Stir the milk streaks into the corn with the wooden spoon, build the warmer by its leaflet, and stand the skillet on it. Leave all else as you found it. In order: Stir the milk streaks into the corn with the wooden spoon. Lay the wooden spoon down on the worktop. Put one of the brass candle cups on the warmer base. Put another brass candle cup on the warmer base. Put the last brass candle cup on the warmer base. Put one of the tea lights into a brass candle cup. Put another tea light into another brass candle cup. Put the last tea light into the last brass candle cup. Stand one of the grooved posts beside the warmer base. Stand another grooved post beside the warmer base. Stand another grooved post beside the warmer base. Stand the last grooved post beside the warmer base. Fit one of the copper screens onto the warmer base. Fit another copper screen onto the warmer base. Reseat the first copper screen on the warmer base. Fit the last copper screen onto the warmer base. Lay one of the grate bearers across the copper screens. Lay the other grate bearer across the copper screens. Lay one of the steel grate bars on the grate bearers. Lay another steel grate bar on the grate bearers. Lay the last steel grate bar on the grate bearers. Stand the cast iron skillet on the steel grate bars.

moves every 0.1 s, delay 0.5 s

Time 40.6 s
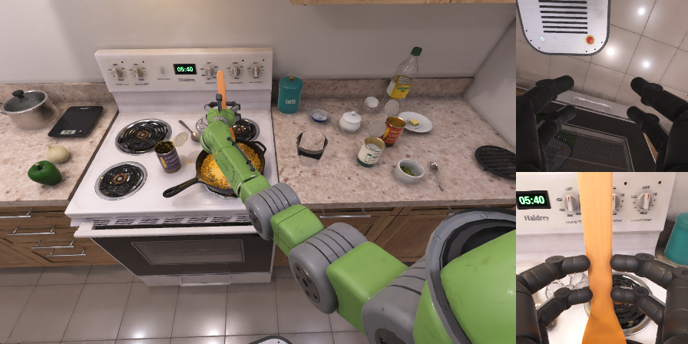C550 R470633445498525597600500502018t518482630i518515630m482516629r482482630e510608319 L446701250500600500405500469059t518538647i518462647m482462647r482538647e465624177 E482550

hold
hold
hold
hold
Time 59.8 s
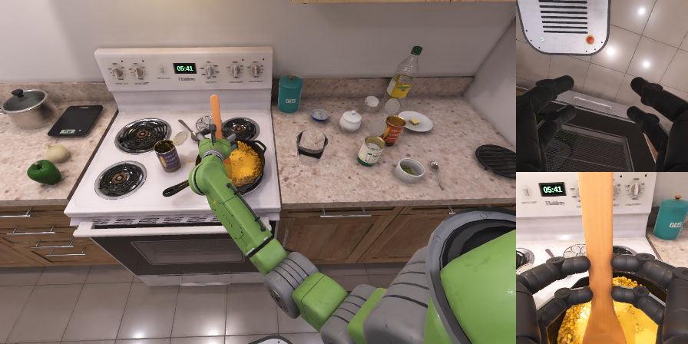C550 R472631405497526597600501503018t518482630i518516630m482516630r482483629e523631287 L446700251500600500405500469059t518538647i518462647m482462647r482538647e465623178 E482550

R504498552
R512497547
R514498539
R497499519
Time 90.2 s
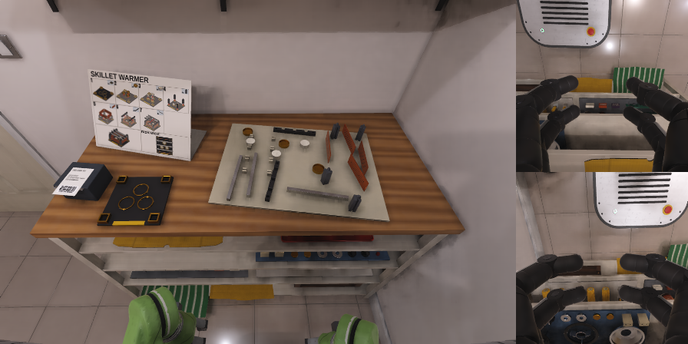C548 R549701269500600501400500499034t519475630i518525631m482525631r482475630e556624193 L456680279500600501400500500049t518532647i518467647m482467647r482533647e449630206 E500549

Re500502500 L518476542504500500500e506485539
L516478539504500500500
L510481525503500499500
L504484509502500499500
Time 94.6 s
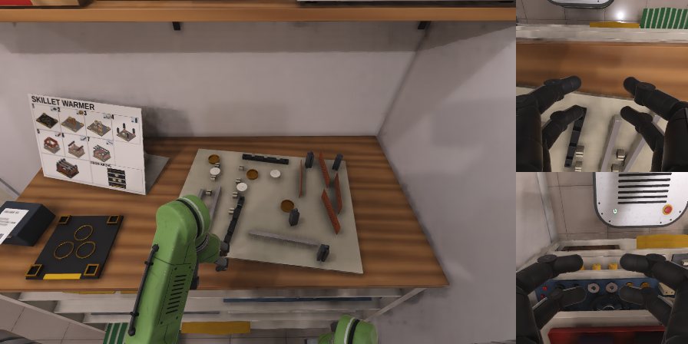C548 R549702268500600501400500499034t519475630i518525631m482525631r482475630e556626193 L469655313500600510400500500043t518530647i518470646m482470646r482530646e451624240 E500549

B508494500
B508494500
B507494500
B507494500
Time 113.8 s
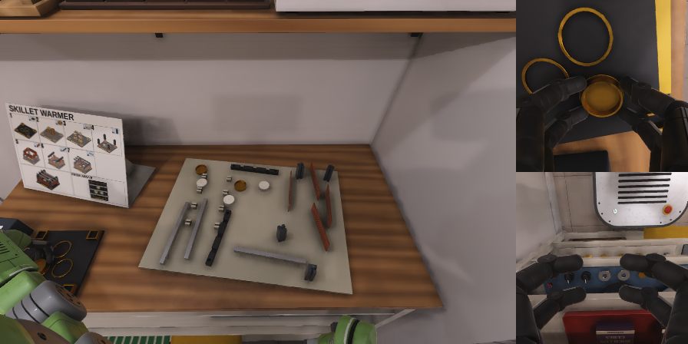C548 R549703268500600501400500499034t519475630i518525631m482525631r482475630e556627193 L348667314501600499475499403039t519528647i518473646m482476645r482528646e411616272 E500549

Lm500502500
L501498499t500501500i500499500m500501500r500501500
L503487500
L506474502m500499500
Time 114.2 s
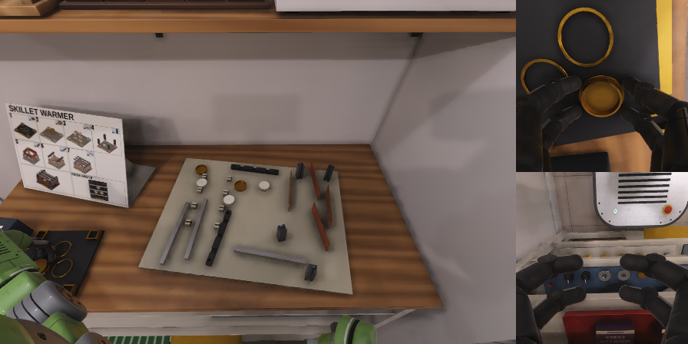C549 R550703268500600501400500499034t519475630i518525631m482525631r482475630e556627192 L348668314501600499475499403042t519529647i518470647m482469647r482529647e411616272 E500549

L516469507500502500500
L529472513500505500500
L541481518500507500500
L548491523500507500500
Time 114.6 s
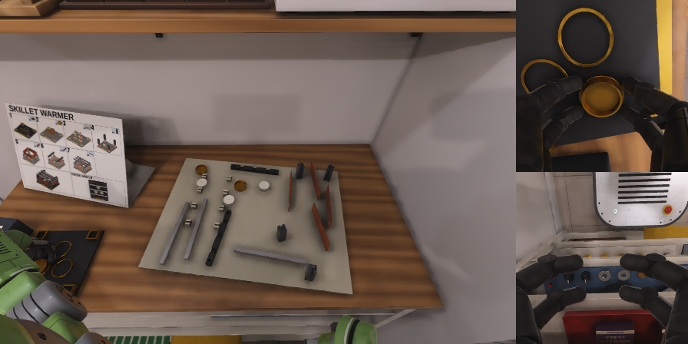C549 R550703268500600501400500499034t519475630i518525631m482525631r482475630e556627192 L348667314501600499475499403042t519529647i518471647m482471647r482529647e411615272 E500549

L552497525500508499500
L553499525500508499500
L552500524500508499500
L552500524500508499500
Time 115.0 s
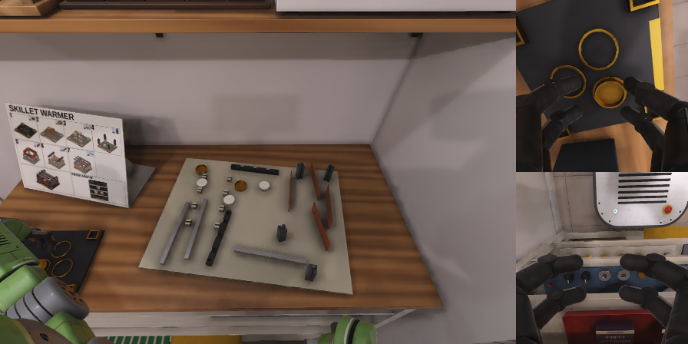C548 R550703268500600501400500499034t519475630i518525631m482525631r482475630e556627192 L357655318500600500471500404044t519530647i518470647m482470647r482530647e418612273 E500549

Re500500499 L552500525500508499500e521497503
L552499525500508500500e519495504
L552500524500508499500e518498506
L552500524500508499500e516500508
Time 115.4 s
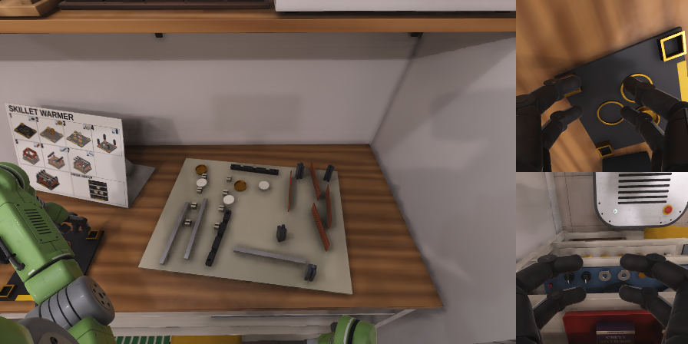C549 R549703268500600501400500499034t519475630i518525631m482525631r482475630e556627192 L378654328499600500460499408044t519530647i518470647m482470647r482530647e428614274 E500549

L551500524501508499500e515500509
L551499524501509500500
L551499524501509500500
L551499524501508499500
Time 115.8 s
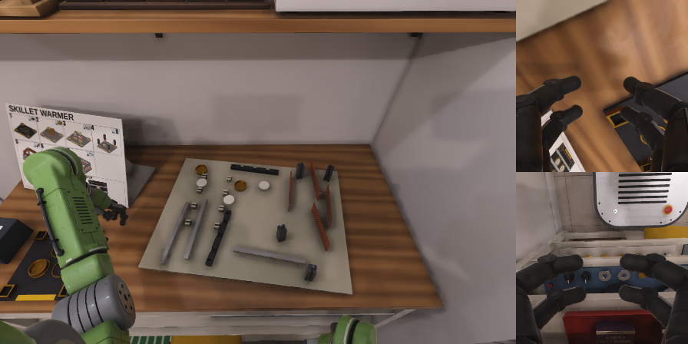C549 R549703268500600501400500499034t519475630i518525631m482525631r482475630e556627192 L400654339499600499449499414044t519530647i518470647m482470647r482530647e437614276 E500549

L551499524500508499500
L551500524500508499500
L551500524501508499500
L551499524501508499500
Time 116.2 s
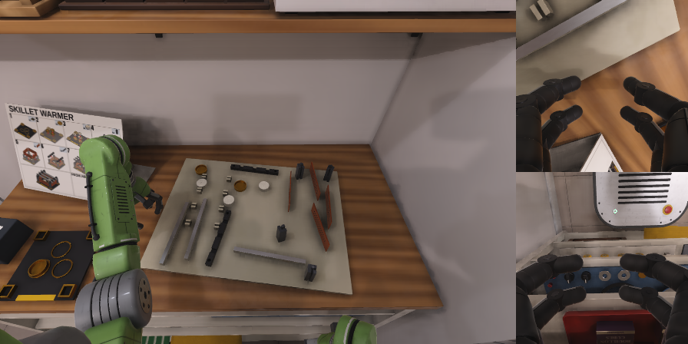C549 R549703268500600501400500499034t519475630i518525631m482525631r482475630e556627192 L423654350499600499438499421044t519530647i518470647m482470647r482530647e444613280 E500549

L551499524501508499500
L551499524501508499500
L550499524501508500500
L550499524501508500500
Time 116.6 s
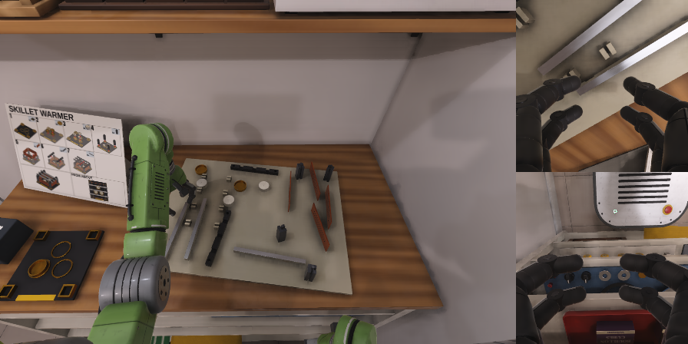C549 R549703268500600501400500499034t519475630i518525631m482525631r482475630e556627192 L445655361499600499429499429044t519530647i518470647m482470647r482530647e451613289 E500549

L549499523502508499500
L547498522502507499500
L536498517501506499500
L523498511501504499500
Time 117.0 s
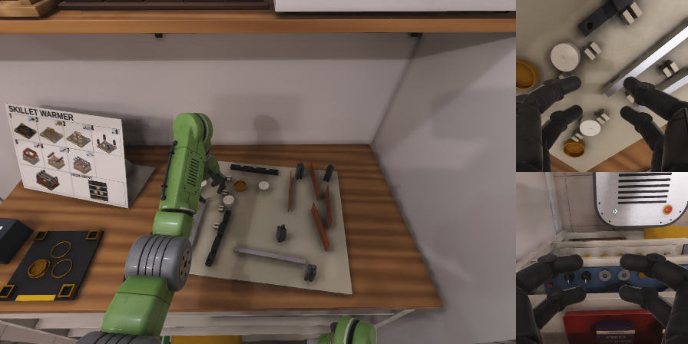C549 R549703268500600501400500499034t519475630i518525631m482525631r482475630e556627192 L467655372499600499421499438044t519530647i518470647m482470647r482530647e460609299 E500549

L510499506
hold
L499499499501500499500
hold
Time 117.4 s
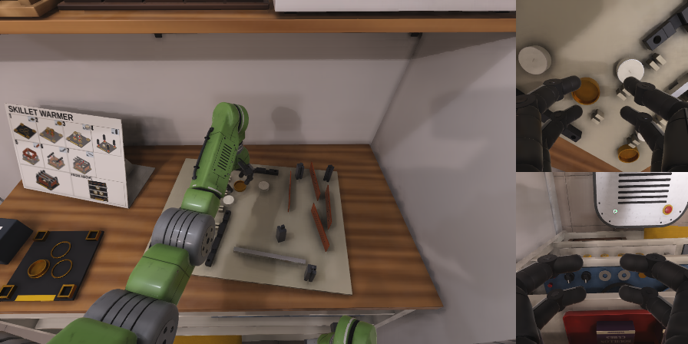C549 R549703268500600501400500499034t519475630i518525631m482525631r482475630e556627192 L488654382499600499415498447044t519530647i518470647m482470647r482530647e470603309 E500549

hold
L499499500 B501501500
B502502501
B501502501
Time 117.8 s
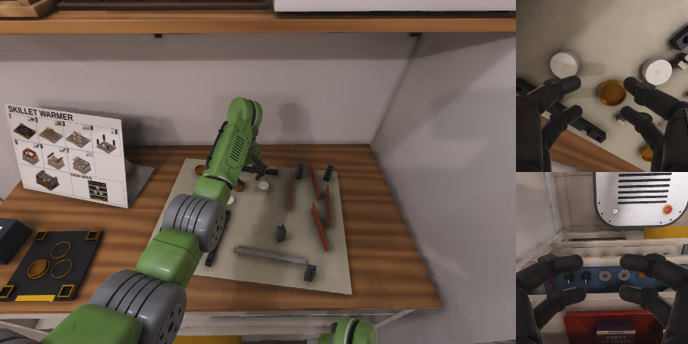C549 R549703268500600501400500499034t519475630i518525631m482525631r482475630e556627192 L492654384499600500414499449044t519530647i518470647m482470647r482530647e471601310 E500549

hold
hold
hold
hold
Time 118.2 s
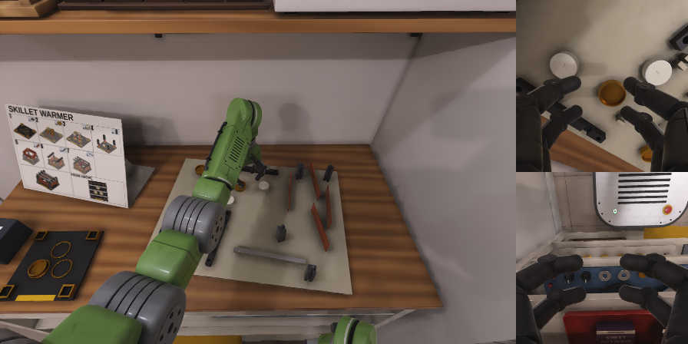C549 R549703268500600501400500499034t519475630i518525631m482525631r482475630e555627192 L492654384500600500414500450044t519530647i518470647m482470647r482530647e471602311 E500549

hold
hold
hold
hold
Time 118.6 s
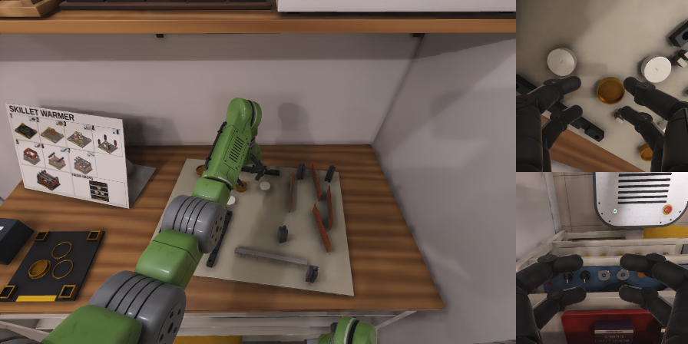C549 R549703268500600501400500499034t519475630i518525631m482525631r482475630e556627192 L492654384500600500414500450044t519530647i518470647m482470647r482530647e471602310 E500549

hold
hold
hold
hold
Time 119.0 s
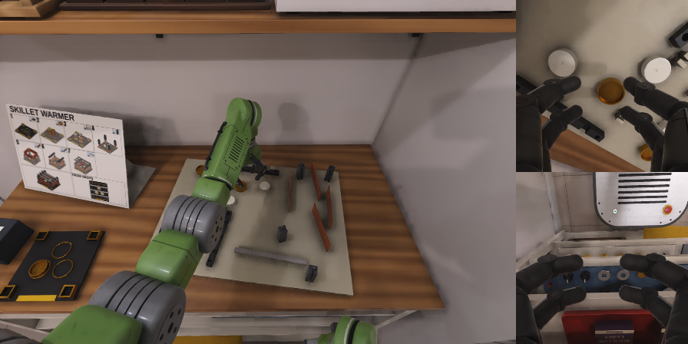C549 R549703268500600501400500499034t519475630i518525631m482525631r482475630e555627192 L492654384500600500414500450044t519530647i518470647m482470647r482530647e471602310 E500549

hold
hold
hold
hold
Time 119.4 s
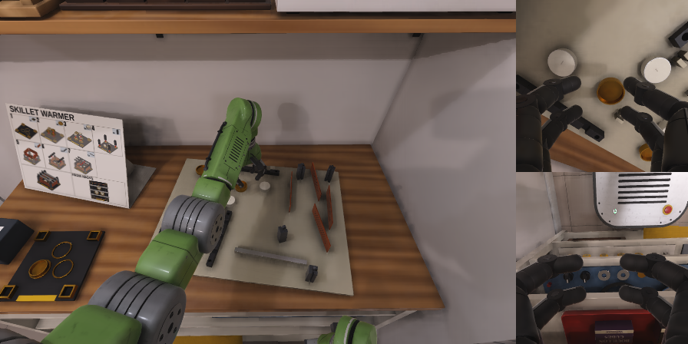C549 R549703268500600501400500499034t519475630i518525631m482525631r482475630e556627192 L492654384500600500414500450044t519530647i518470647m482470647r482530647e471602310 E500549

hold
hold
hold
hold
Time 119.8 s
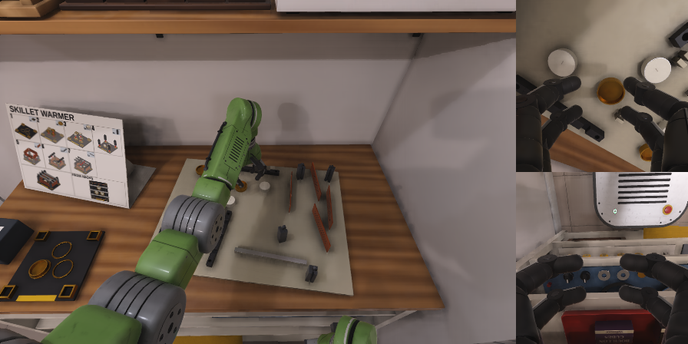C549 R549703268500600501400500499034t519475630i518525631m482525631r482475630e556627192 L492654384500600500414500450044t519530647i518470647m482470647r482530647e471602310 E500549

hold
hold
hold
hold
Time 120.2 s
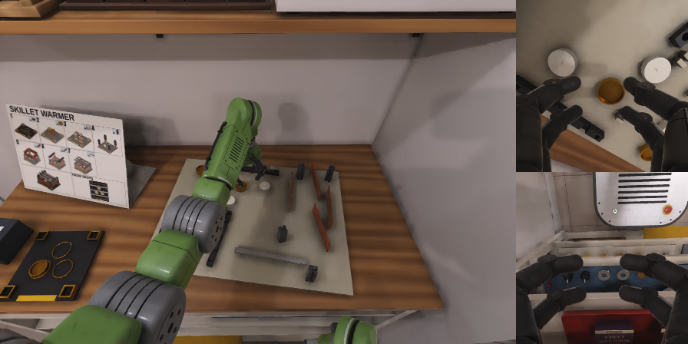C549 R549703268500600501400500499034t519475630i518525631m482525631r482475630e556627192 L492654384500600500414500450044t519530647i518470647m482470647r482530647e471602310 E500549

L494505501
L488512504
L485517506
L487517505
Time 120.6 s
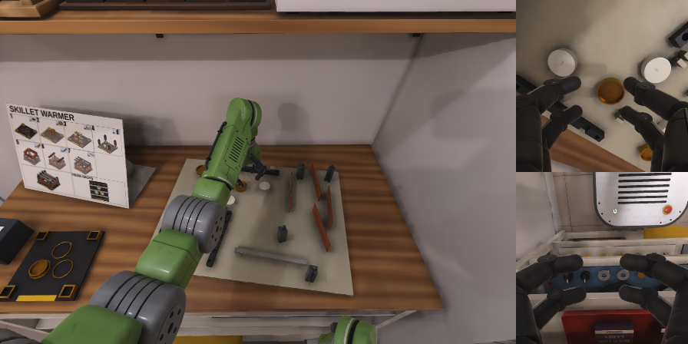C549 R549703268500600501400500499034t519475630i518525631m482525631r482475630e556627192 L492654384500600500414500450044t519530647i518470647m482470647r482530647e471602310 E500549

L492511502
L497503500
hold
hold
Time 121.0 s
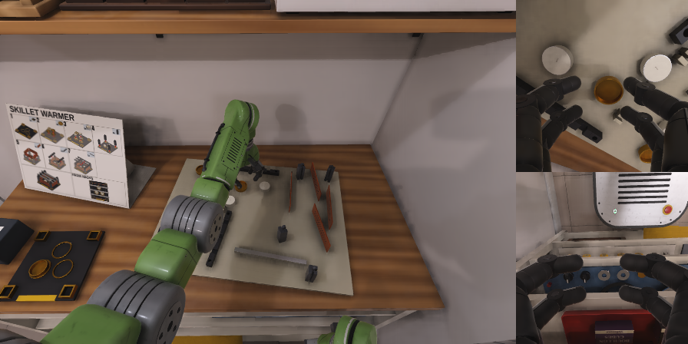C549 R549703268500600501400500499034t519475630i518525631m482525631r482475630e555627192 L489658386500600500414500450044t519530647i518470647m482470647r482530647e469603312 E500549

hold
hold
hold
L498499499
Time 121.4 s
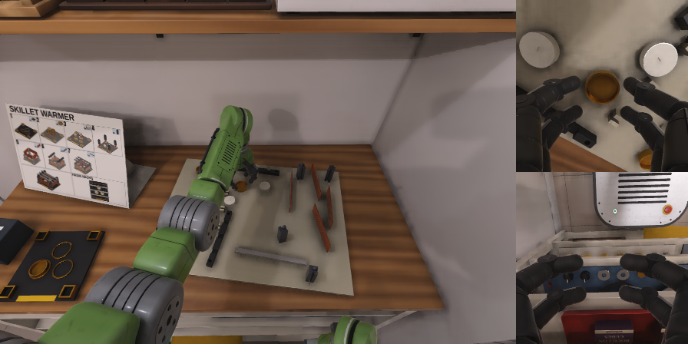C549 R549703268500600501400500499034t519475630i518525631m482525631r482475630e556627192 L486662387500600500414500449044t519530647i518470647m482470647r482530647e468603312 E500549

hold
hold
hold
L500511499
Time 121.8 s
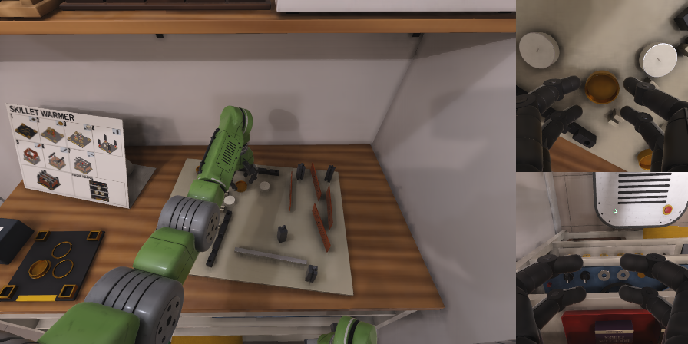C549 R549703268500600501400500499034t519475630i518525631m482525631r482475630e556627192 L486662387500600500414500450044t519530647i518470647m482470647r482530647e468603312 E500549

L501520499500499499500
L501516499
L500507499
hold
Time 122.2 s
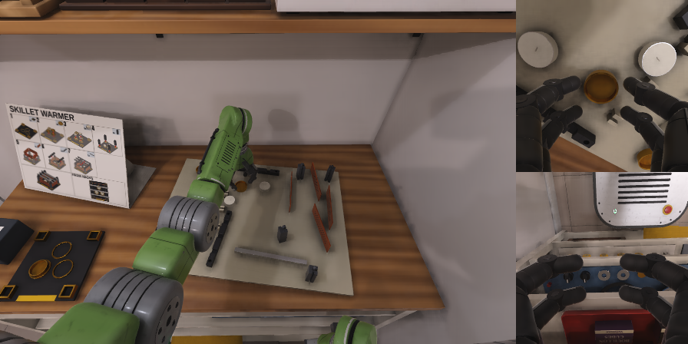C549 R549703268500600501400500499034t519475630i518525631m482525631r482475630e556627192 L486662387500600500414500450044t519530647i518470647m482470647r482530647e468604312 E500549

hold
hold
Lt500494500i500505500m500505500r500495500
hold
